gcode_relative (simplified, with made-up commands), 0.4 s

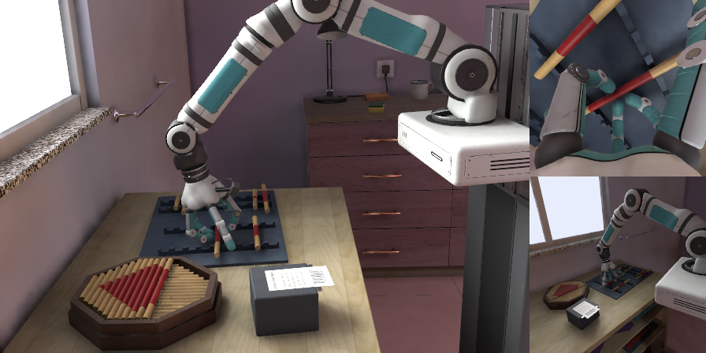R 607 -70 20, -24 2 -97, 97 -8 -24, 22, tips 0 -19 133, 112 -37 129, 12 16 132, -11 15 132, -111 -36 131. Base. Camera 649 1249 588, -11 -94 -31, -99 13 -4

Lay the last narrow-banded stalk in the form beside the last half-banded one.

G91 G1 X0.0 Y0.0 Z0.0 A0.0 B0.0 C0.0 S10.8
M100 (thumb) 0.0 4.1 0.0
M100 (middle) -3.2 -4.1 0.0
M100 (ring) 3.4 -4.3 0.0
